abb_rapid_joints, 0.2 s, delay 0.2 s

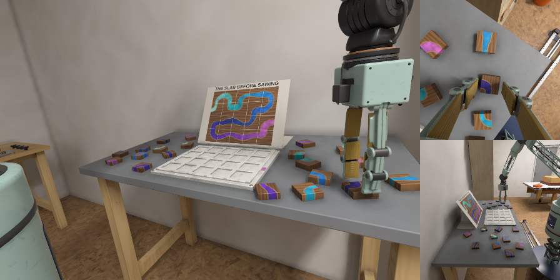R joints 45 46 106 0 28 20, 568 -534 867, -1 0 -100, -90 -43 1, 66. Torso joints 155. Base. Camera 20 -489 1102, 82 52 -25, 51 -86 -11
MoveAbsJ [44.7,46.2,106.0,-0.5,28.0,20.4], vmax, fine, tool0;
g_MoveTo 65.6;
Set_torso [155.4];
Set_base [0.0,0.0,0.0];

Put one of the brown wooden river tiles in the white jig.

MoveAbsJ [44.8,47.0,106.4,-0.1,26.4,20.0], vmax, fine, tool0;
g_MoveTo 44.6;
